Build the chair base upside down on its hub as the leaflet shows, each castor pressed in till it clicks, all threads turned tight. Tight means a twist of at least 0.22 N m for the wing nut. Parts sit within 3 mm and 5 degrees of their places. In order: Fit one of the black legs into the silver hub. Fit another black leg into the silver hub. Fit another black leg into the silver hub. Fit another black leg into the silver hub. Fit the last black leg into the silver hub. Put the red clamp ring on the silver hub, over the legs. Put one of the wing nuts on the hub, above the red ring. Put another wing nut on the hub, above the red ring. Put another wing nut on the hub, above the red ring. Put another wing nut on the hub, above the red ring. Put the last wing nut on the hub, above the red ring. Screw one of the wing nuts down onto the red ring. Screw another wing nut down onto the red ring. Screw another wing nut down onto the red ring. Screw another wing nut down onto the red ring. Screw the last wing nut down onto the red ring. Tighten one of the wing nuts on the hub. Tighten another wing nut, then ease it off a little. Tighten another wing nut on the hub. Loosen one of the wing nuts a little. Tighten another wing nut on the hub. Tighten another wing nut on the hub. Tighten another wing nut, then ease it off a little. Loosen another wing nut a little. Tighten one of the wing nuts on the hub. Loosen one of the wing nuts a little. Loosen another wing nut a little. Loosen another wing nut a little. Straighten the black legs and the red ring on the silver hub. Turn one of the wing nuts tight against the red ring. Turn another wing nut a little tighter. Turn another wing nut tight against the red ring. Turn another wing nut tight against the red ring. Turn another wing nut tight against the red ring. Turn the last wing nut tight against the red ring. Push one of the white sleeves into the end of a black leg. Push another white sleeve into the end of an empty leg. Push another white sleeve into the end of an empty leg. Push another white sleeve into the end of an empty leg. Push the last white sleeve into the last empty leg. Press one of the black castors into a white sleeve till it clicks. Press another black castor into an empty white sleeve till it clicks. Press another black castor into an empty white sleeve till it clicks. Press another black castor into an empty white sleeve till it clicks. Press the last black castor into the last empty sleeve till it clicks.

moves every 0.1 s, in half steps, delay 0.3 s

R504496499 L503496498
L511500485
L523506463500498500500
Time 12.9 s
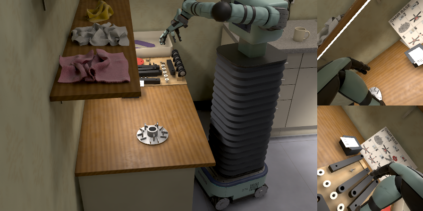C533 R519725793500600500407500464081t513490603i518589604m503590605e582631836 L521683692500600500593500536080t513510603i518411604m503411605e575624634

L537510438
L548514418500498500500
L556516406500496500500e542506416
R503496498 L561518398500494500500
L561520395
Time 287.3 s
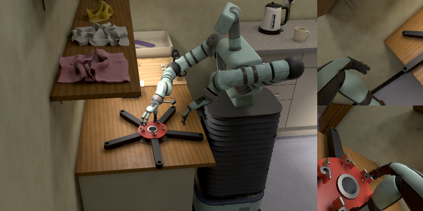C533 R489769618481596477439470426080t516497603i520589604m505589605e526740720 L540709539500600500596500529080t513510603i518411604m503410605e635655552

R526498467t502498500
R510496462t504498500
R491496462t506500500
R477496470t506501500
R467496487
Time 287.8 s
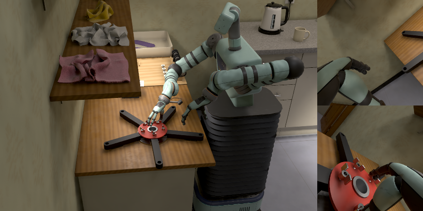C533 R499769618481596477440470426081t508494602i520589604m505589605e528743719 L540709539500600500596500529080t513510603i518411604m503410605e635655552

R459496504t502501500
R464496522t499501500
R476496536t497501500
R493496543
R509498545t494500500
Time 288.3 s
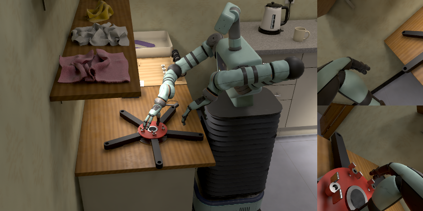C533 R492769611482596477440471426081t517492602i520589604m505589605e526739712 L540709539500600500596500529080t513510603i518411604m503410605e635655552

R527500532t494498500
R537498518t496497500
R527498508t498497499
Rt501497499
R506498501t503497499
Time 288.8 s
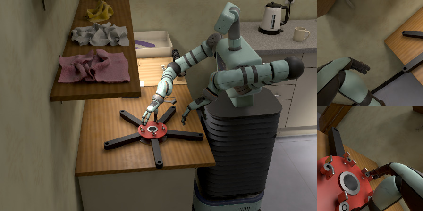C533 R491769621481595477440470426080t513497603i520589604m505589605e526741721 L540709539500600500596500529080t513510603i518411604m503410605e635655552

Rt504496500
Rt505496500
Rt506496500
Rt507496499
hold
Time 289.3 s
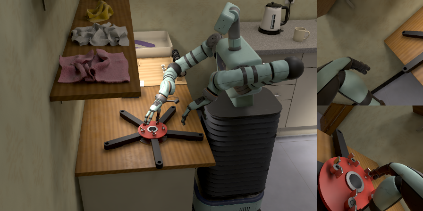C533 R494769622481596477440470426079t509498603i520589604m505589605e527742722 L539709539500600500596500529080t513510603i518411604m503410605e635655552

Rt506496499
Rt506496499
hold
Rt506497500
hold
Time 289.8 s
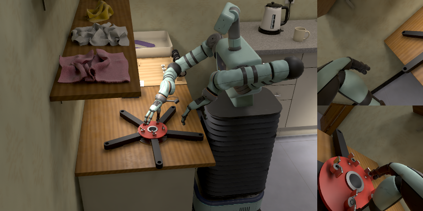C533 R494769622481596477440471426080t512497603i520589604m505589605e527742723 L539709539500600500596500529080t513510603i518411604m503410605e635655552

hold
R506496501
hold
Rt506497499
hold
hold
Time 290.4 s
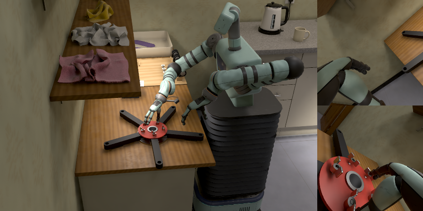C533 R494769622481596477440471426080t513496603i520589604m505589605e527742723 L540709539500600500596500529080t513510603i518411604m503410605e635655552

R506484501
R506472501e489484498
R506460498t504497500
R507456495
R511462485502502499500t503498500
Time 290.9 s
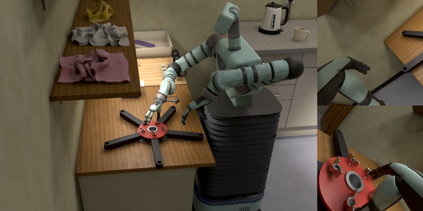C533 R494768622481596477440470426081t515496603i520589604m505589605e527741723 L539709539500600500596500529080t513510603i518411604m503410605e635655552

R517472469503500498500t497497501
R525484451503500498500t495497500
R530494441505500497500t496497500
R533496439505500497500
R534498443505500497500
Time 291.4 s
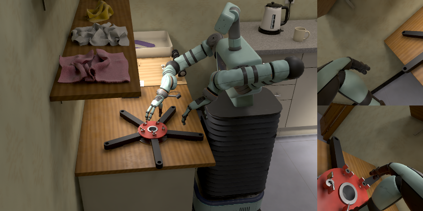C533 R497759618482596478440472425081t517492603i520589604m505589605e524737718 L540709539500600500596500529080t513510603i518411604m503410605e635655552

R527508455
R518520470502500499500
R510530486
R505536497
R502534503e506510501
